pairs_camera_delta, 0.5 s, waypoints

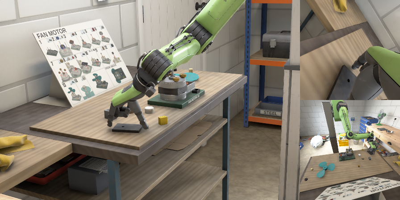R -68 72 1366, 9 84 53, -97 -5 25, 67, tips 15 -9 124, 15 102 125, 6 43 74, -10 40 66. Base. Camera 491, -4 -96 -29

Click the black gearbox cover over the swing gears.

position x=+0 y=+4 z=+1 rotation rx=-0.1 ry=-0.1 rz=+0.0 grip=-5 thumb thumb_x=+0 thumb_y=+4 thumb_z=+1 index index_x=+0 index_y=-7 index_z=+1 middle middle_x=+0 middle_y=+0 middle_z=+0 ring ring_x=+0 ring_y=+0 ring_z=+0 | base forward=+0 left=+0 turn_left=+0.0
